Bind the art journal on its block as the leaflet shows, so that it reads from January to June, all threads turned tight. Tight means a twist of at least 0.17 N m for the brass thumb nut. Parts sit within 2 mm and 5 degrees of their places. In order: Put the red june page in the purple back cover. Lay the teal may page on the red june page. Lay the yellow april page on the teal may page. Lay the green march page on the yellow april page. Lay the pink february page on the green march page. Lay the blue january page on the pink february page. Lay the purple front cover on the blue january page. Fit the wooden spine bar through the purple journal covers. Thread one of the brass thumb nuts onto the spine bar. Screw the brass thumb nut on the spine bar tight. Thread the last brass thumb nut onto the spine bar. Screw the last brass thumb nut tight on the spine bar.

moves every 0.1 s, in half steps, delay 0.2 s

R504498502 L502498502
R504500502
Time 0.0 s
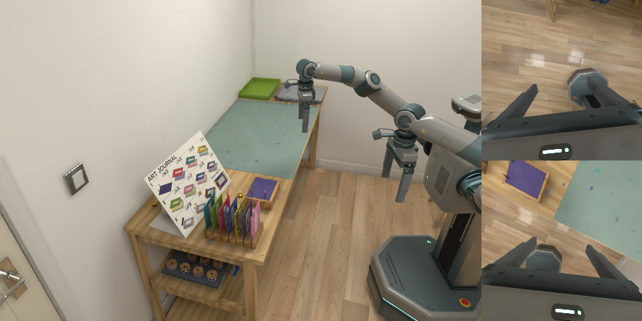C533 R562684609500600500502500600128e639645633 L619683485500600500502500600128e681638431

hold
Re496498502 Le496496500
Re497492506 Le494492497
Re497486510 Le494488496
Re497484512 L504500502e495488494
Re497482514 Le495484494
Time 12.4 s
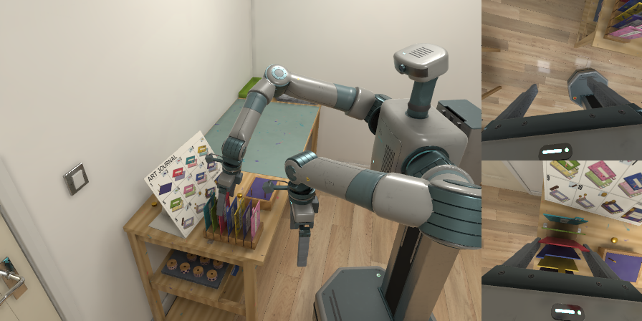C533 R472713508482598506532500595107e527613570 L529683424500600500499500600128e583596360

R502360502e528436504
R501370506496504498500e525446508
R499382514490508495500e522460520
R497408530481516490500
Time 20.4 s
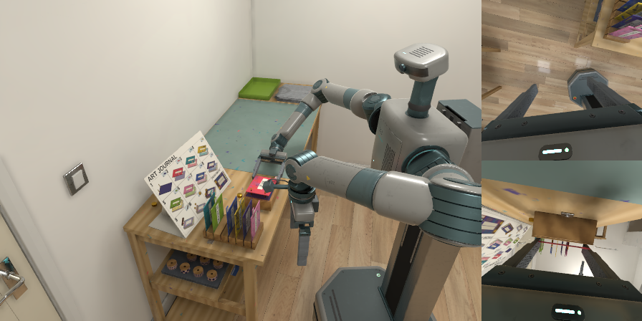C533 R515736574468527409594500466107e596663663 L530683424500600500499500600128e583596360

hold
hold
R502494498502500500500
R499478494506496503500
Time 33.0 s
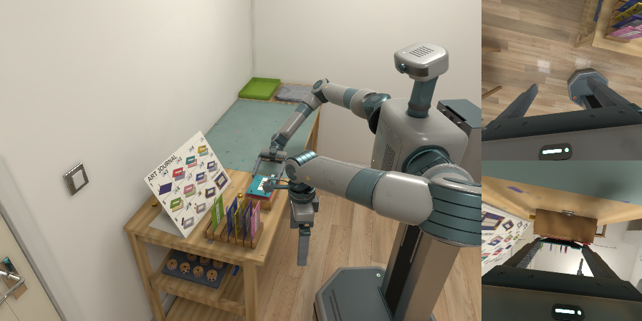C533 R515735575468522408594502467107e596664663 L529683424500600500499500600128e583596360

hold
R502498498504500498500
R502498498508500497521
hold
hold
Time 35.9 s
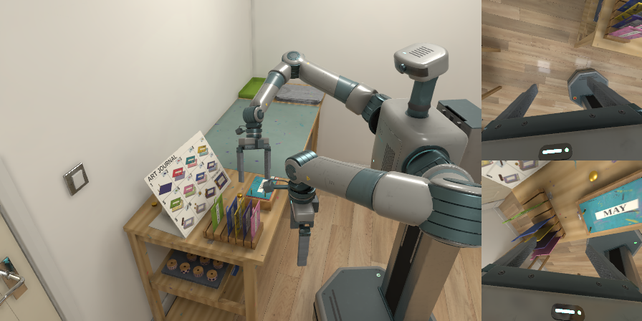C533 R502707534499588453577531556128e550617630 L529683424500600500499500600128e583596360

R475480438534472519500
R473482439534472519500
R473484439534472519500e463454364
R473488437535470517500e470460361
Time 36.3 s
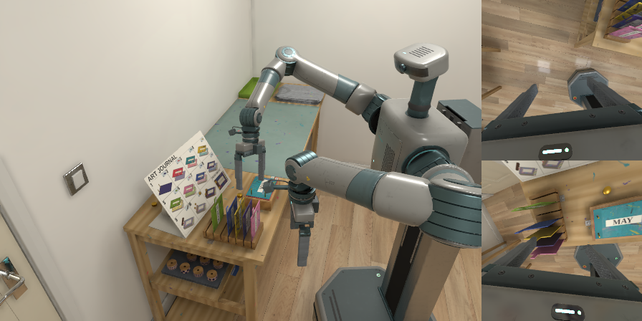C533 R497704523496596472562524574128e541606610 L530683424500600500499500600128e583596360

R471490437535470517500
R471494437535472517500
R475500446531476517500
R480508456525480514500
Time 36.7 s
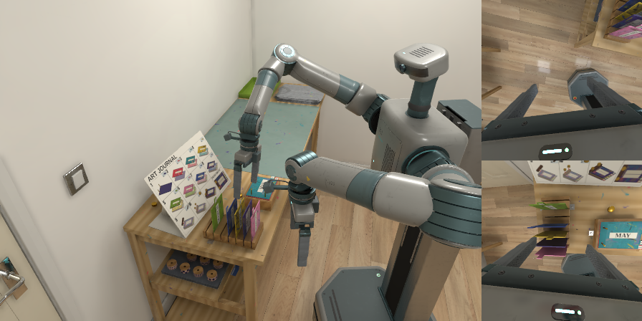C533 R492702513489599491546513588128e535599587 L530683424500600500499500600128e583596360

R488514473515486509500
R493516485
hold
hold
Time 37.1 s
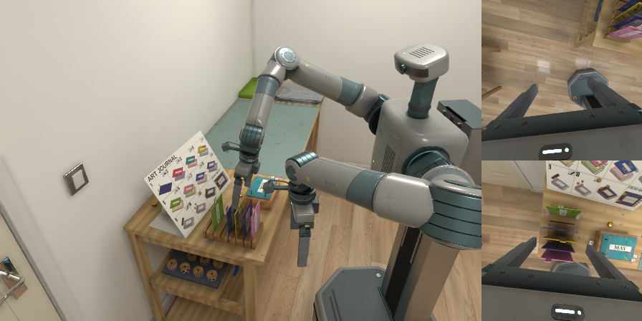C533 R488703504482598506533501594128e533597569 L530683423500600500499500600128e583596360

hold
hold
hold
hold
R502500504
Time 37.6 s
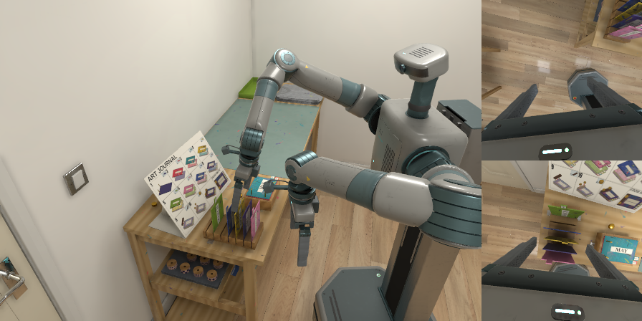C533 R487704503481598506532501595128e533598568 L530683424500600500499500600128e583596360

R501500506
hold
hold
hold
R504518502
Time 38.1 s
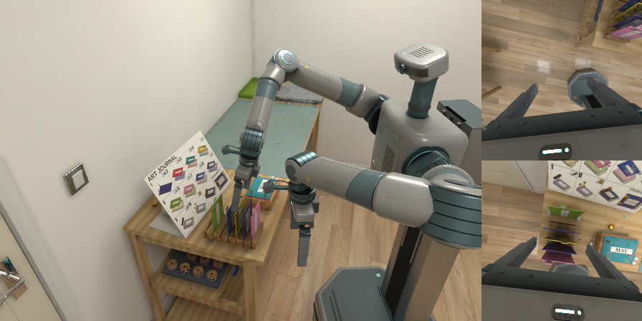C533 R487705503481598506532501595128e533598568 L530683424500600500499500600128e583596360

R504538502
R504554500
R502556500
R502554500
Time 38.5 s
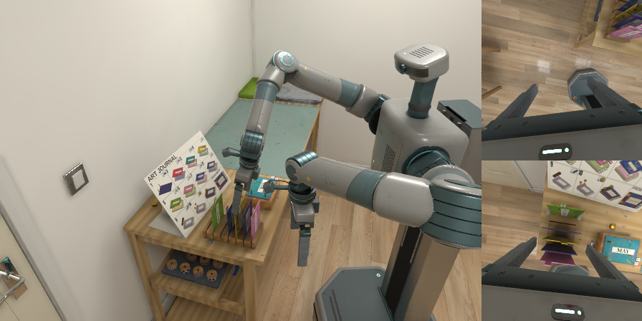C533 R488709504481598506533500595128e532600568 L530683424500600500499500600128e583596360

R502550502e480552504
R502534502e483544509
hold
hold
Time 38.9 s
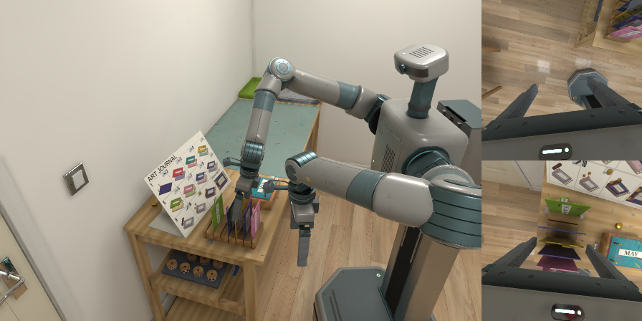C533 R488718503481598506532500595128e529606566 L530683424500600500499500600128e583596360

R502498502500500500467
hold
hold
R502498502
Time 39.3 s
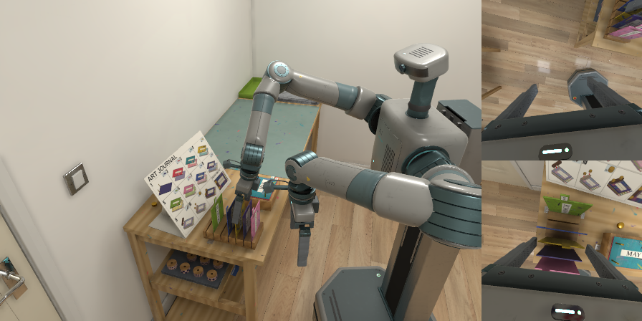C533 R487719503481598506533501595111e528609567 L530683424500600500499500600128e583596360

R502492502
R502464502
R502430502
R504394502
R506372503
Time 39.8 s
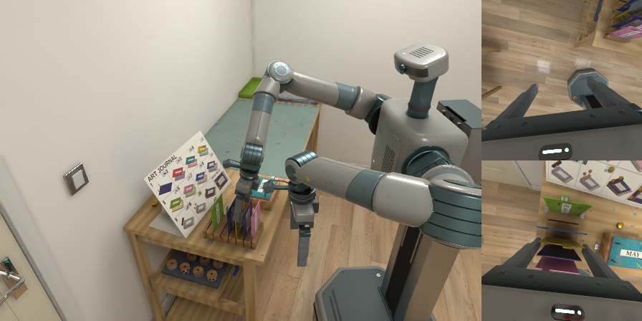C533 R487718503481598506533500595107e528609568 L529683424500600500499500600128e583596360

R504360502e533434515
R502360504498502498500e533438517
R499382514490508495500e527456534
R496408526481516490500e519482562
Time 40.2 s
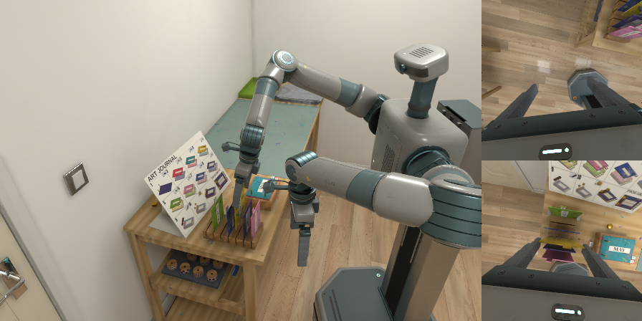C533 R488698504481598506532501595107e533598571 L530683424500600500499500600128e583596360

R494436544471522485500e513504587
R493450556465526483500
R498464566463526483500
R504472571463528483500
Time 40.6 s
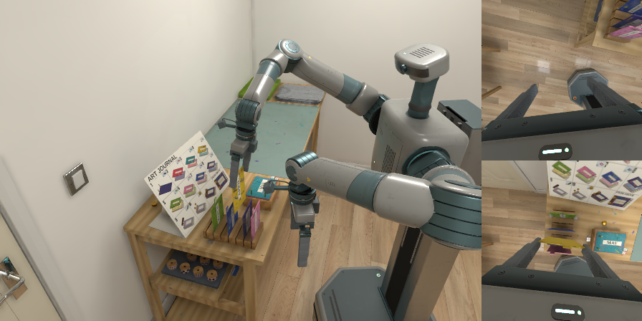C533 R487681507486599498540507592107e537593580 L530683424500600500499500600128e583596360

R510482575463528483500
R513490579465528483500
R517500584465528483500e536552620
R519508584463528483500e542558618
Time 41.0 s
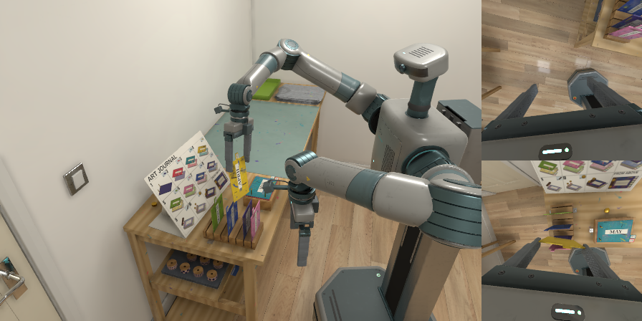C533 R487676518494597478555521581107e541597601 L530683424500600500499500600128e583596360

R521514584463528483500e548562615
R523522582464528481500
R525526580466526481500
R525532578464526481500
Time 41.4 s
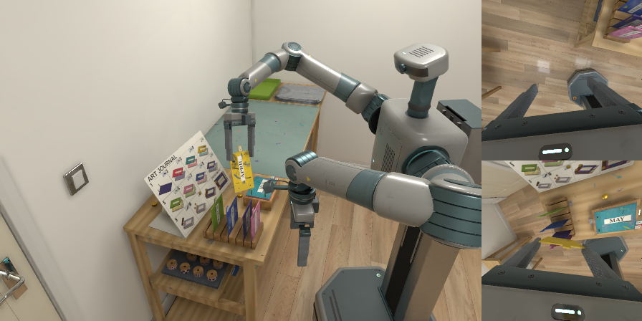C533 R489677532498591459570531564107e549607622 L530683424500600500499500600128e583596360

R528536577463526483500
R530540575463528483500
R532544571465528483500e576574579
R534548567466528481500
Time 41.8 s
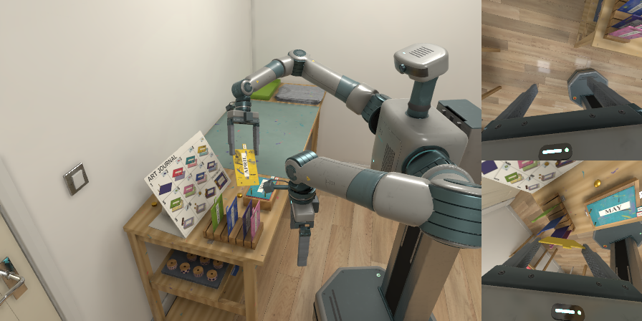C533 R493682546499580440583534545107e559620640 L530683424500600500499500600128e583597360

R535550563465528483500
R535554559463528483500
R535558557463528483500
R538560553463528483500
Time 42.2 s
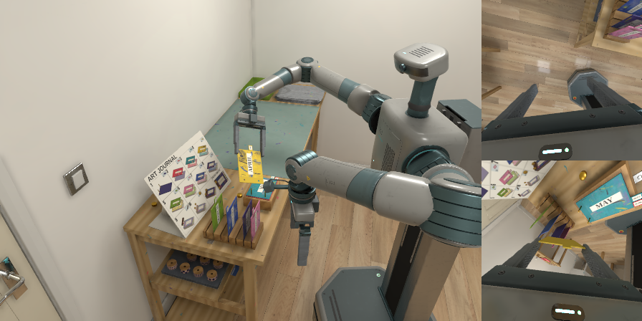C533 R499690557496566425592532523107e573633653 L530683424500600500499500600128e583596360

R538562547463528483500
R538566543465528483500
R537568537465526483500
R537572531465528483500
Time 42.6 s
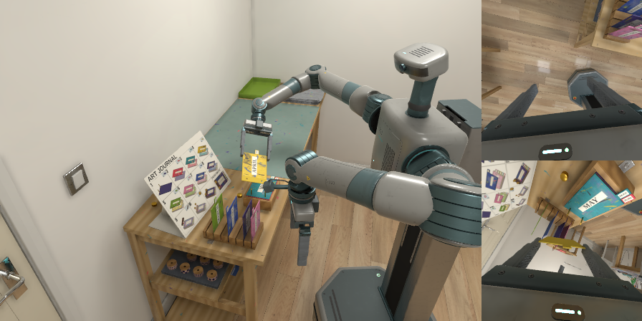C533 R504701567488549414597525501107e587645661 L530683424500600500499500600128e583596360

R536574523463528483500
R535574517465528483500
R529566513469524485500e518538502
R524556506475520488500e506530499
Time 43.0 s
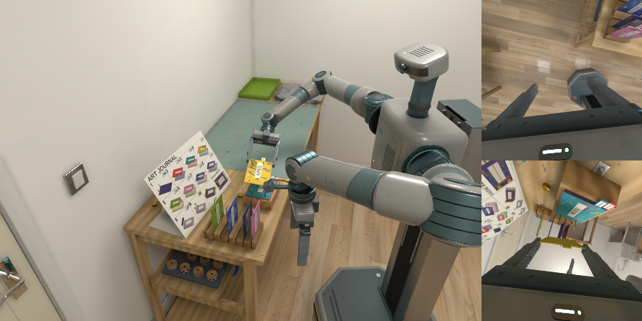C533 R511713573477532408597513481107e597654665 L530683424500600500499500600128e583596360

R516540501485512493500
R508528499
R504514498
hold
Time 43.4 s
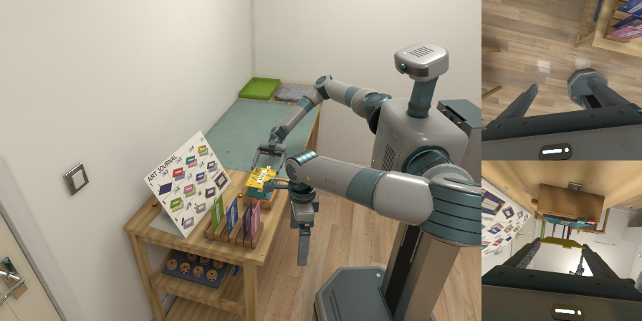C533 R515724575468519407594501467107e599660665 L530683424500600500499500600128e583597360

hold
hold
hold
hold
hold
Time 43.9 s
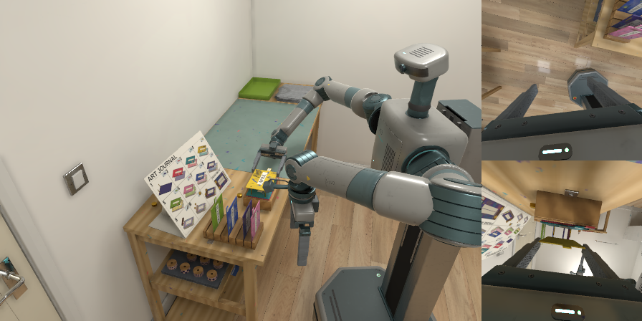C533 R515726574467519407594501467107e599661665 L530683424500600500499500600128e583597360

R502498496
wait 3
R502500502
R501504506
R501508506
R502510502
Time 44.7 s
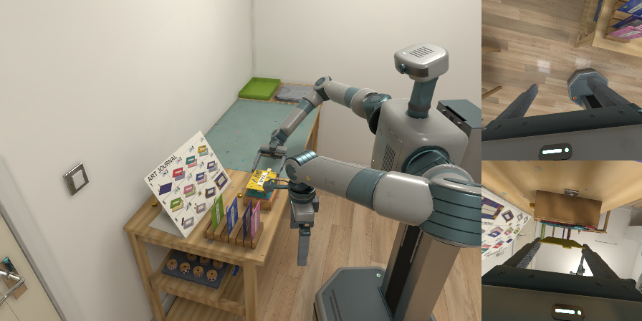C533 R515726574467519407594501467107e599661665 L530683424500600500499500600128e583597360

R500510498
R500512498
R500512498
R502516500
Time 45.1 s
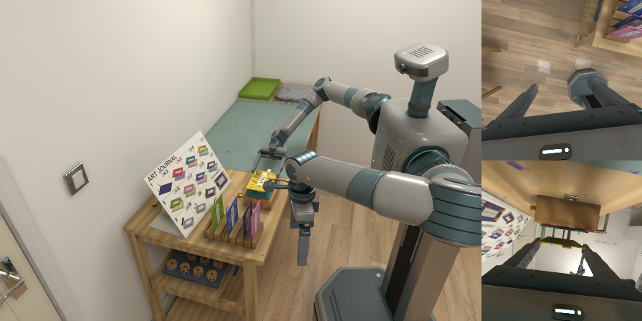C533 R515728575467519407594501467107e598662664 L530683424500600500499500600128e583597360

R502522498502500498500
R502528498506500499500
R502526498
R502516500506500499500
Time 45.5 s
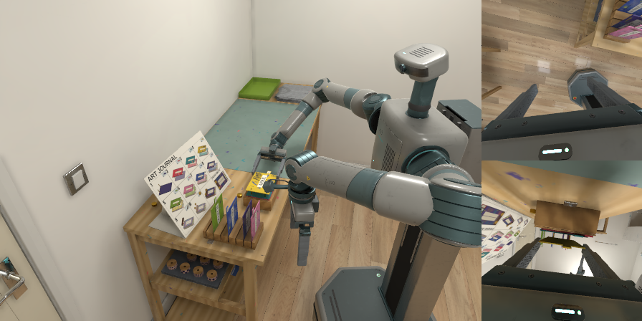C533 R515731575467518407594501467107e597663664 L530683424500600500499500600128e583597360

hold
R502502500
hold
hold
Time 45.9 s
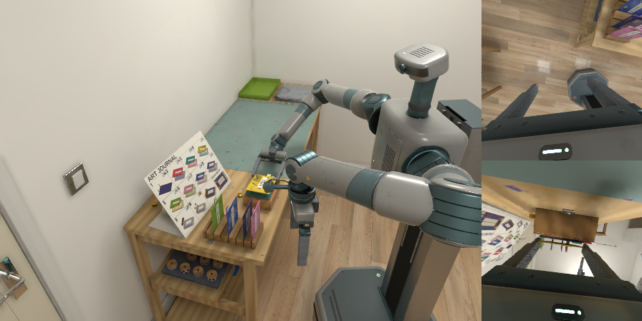C533 R515734575467520408594500467107e596664663 L530683424500600500499500600128e583597360

hold
hold
hold
hold
hold
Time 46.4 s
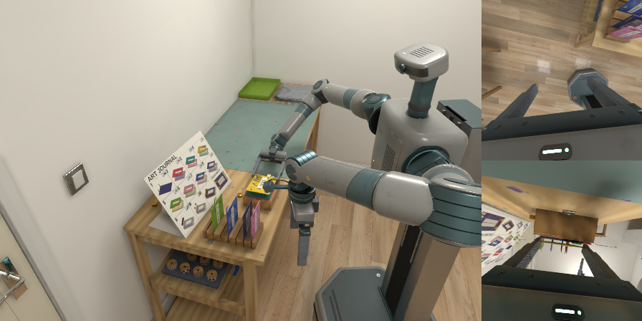C533 R515734575467522408594501467107e596664663 L530683424500600500499500600128e583597360

hold
R500494502506500499500
R498490504512500497500
R497486506518500496500
R500484502519502494500
R504488496
R509492491506502499500
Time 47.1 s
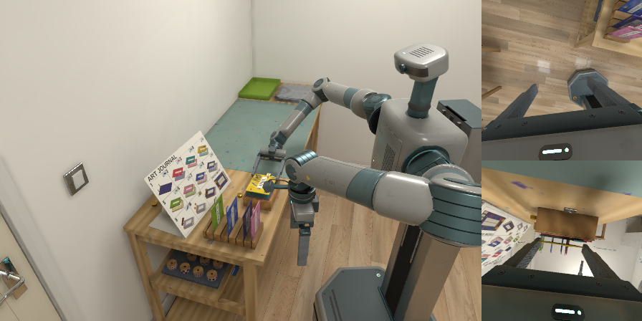C533 R515733575468527409595501467107e597662664 L530683424500600500499500600128e583597360

R509498489
R509500491
R504502498
R500504502
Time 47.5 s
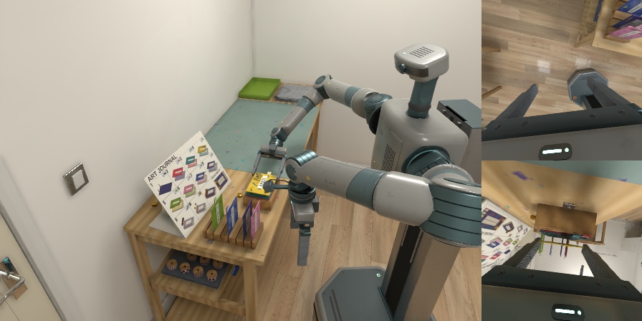C533 R515732575468533411594501466107e598659665 L530683424500600500499500600128e583597360

hold
R498502502
hold
hold
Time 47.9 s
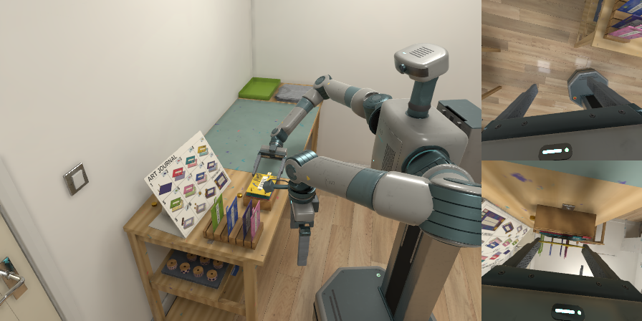C533 R515733575468533411594501467107e598659665 L530683424500600500499500600128e583597360

hold
R502502498504500498500
R500506496506500499521
R500506496506500499500
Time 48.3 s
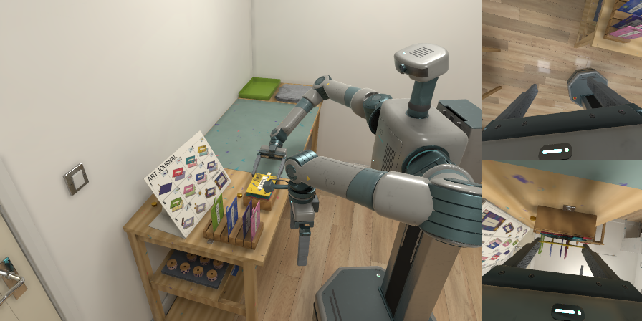C533 R515733575468533411594501467107e598660665 L530683424500600500499500600128e583597360

hold
hold
R502494500502500500500
R500478496506498503500
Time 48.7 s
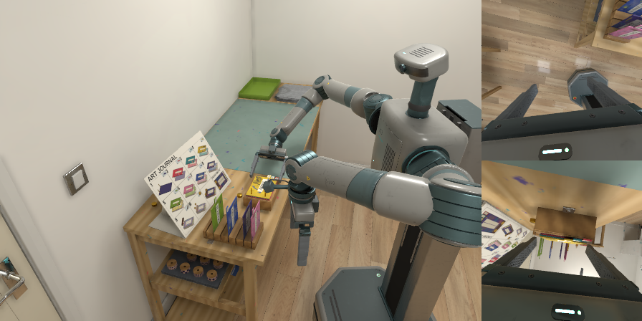C533 R515734574469536412594501467128e597659665 L530683424500600500499500600128e583597360

R495458490510492505500
R490446477517484508500e476462496
R483442466525476512500
R478446458531470515500
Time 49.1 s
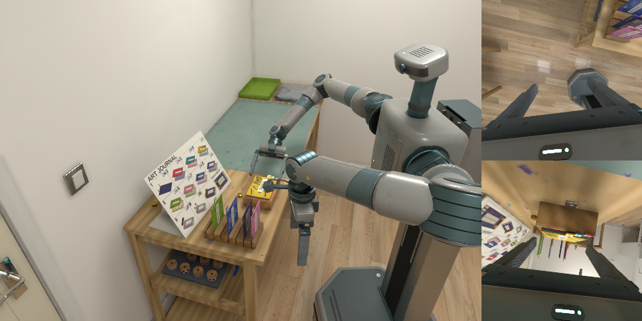C533 R514730574470539413595504469128e598657665 L530683424500600500499500600128e583597360

R474450454533468515500
R470456451535468515500
R468458449535470517500
R466462447535470517500
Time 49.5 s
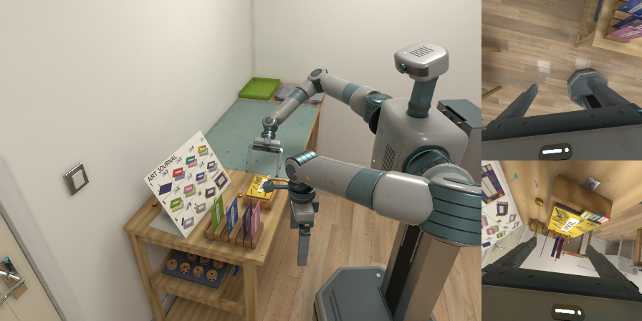C533 R510722567481552416598516488128e590650663 L530683424500600500499500600128e583596360

R464464447533470517500
R462468447533470515500e409430440
R462470447533470515500
R462470447533470517500
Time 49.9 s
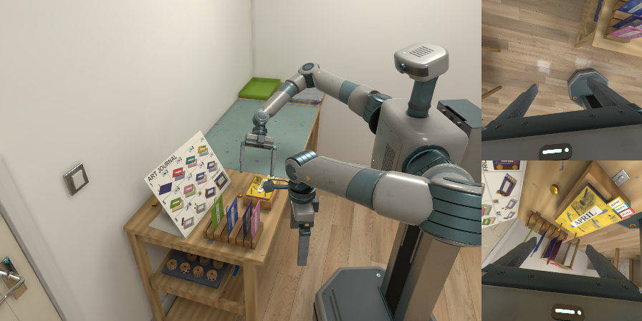C533 R504715558490566426596526510128e576640656 L530683424500600500499500600128e583596360

R463472445533470517500
R461472444533470517500
R460474446533470515500
R458476446533470515500
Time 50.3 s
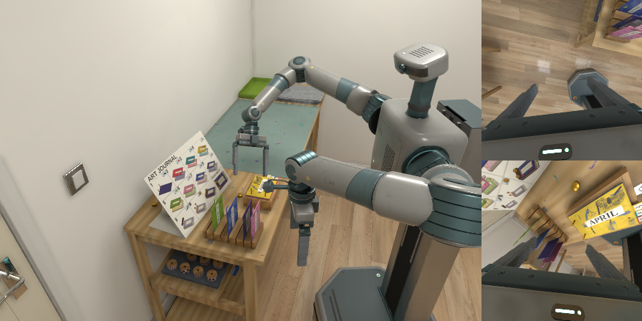C533 R497711549495579438590530532128e562628645 L530683424500600500499500600128e583596360

R458476446533470517500e431438396
R458478446535470517500
R456478446535468517500
R456480446533470517500
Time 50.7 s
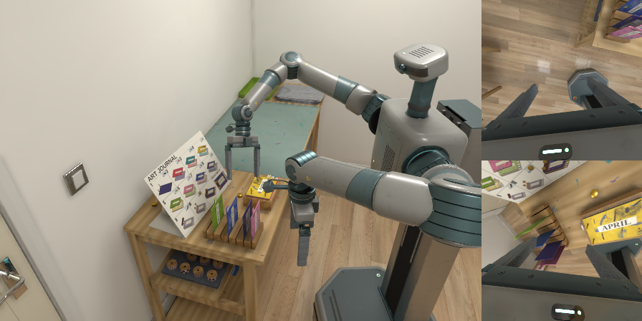C533 R490707539498589454579529553128e549617629 L529683424500600500499500600128e583596360

R454480446533470517500
R454482446533470517500
R454482446533470517500
R453484444533470517500
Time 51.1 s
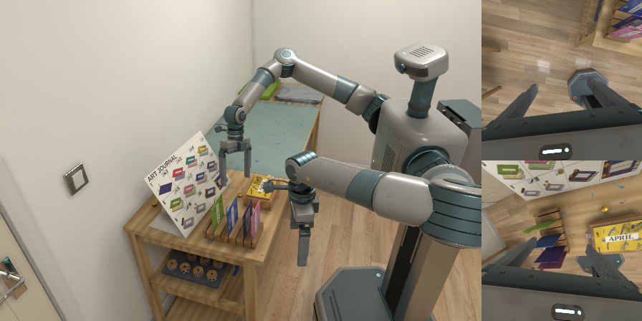C533 R482704530496596472565524572128e540609610 L530683424500600500499500600128e583596360

R453486444533470517500
R451492444533470517500e468506383
R452496446533470517500e471516389
R458504454529474515500e477520400
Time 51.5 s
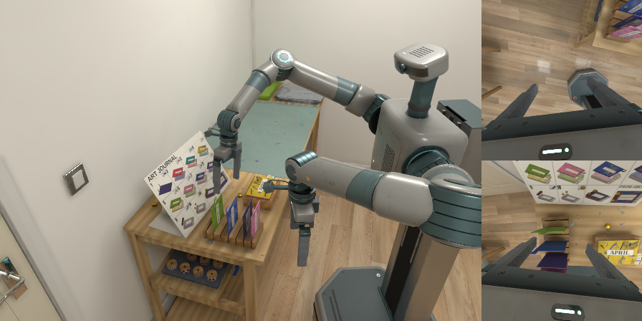C533 R473701520490599490549513586128e533604590 L530683424500600500499500600128e583596360

R467510463523478512500
R478514476513486509500
R489514487
R496510496
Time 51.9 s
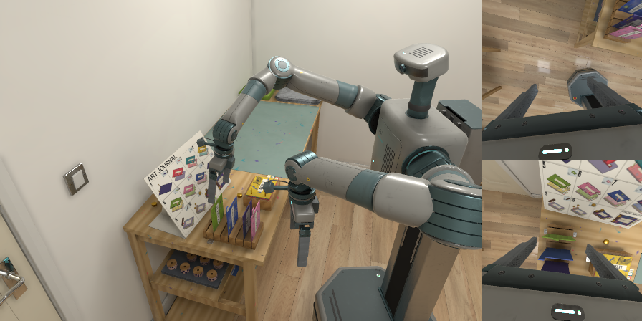C533 R466703512483598505534501594128e529606572 L529683424500600500499500600128e583596360

hold
R502500502
hold
hold
